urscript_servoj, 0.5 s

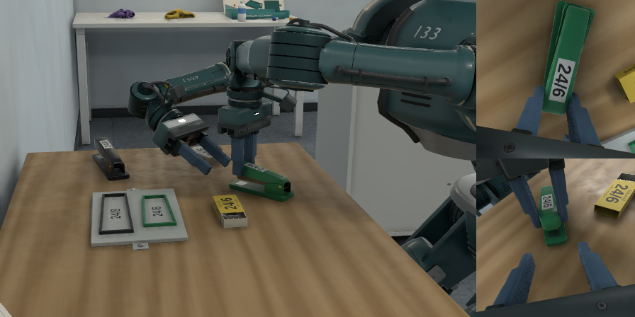R joints 67 47 -76 72 -47 103 -108, 410 -211 38, -61 62 -49, 71 70 0, 54. L joints 95 -14 -99 78 -83 81 -134, 361 -162 44, 1 0 -100, 71 70 0, 27. Torso joints 248. Base. Camera 613 1060 445, -18 -94 -29, -98 19 1
servoj([1.1650, 0.8238, -1.3345, 1.2603, -0.8196, 1.8020, -1.8855]) # right
rq_move(131) # right
servoj([1.6615, -0.2427, -1.7287, 1.3625, -1.4524, 1.4128, -2.3437]) # left
rq_move(191) # left
set_torso([0.248])
set_base([0.000, 0.000, 0.0000])

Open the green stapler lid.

servoj([1.1446, 0.8341, -1.3348, 1.3094, -0.8214, 1.7607, -1.8681]) # right
servoj([1.6617, -0.2433, -1.7281, 1.3607, -1.4507, 1.4152, -2.3447]) # left
rq_move(221) # left
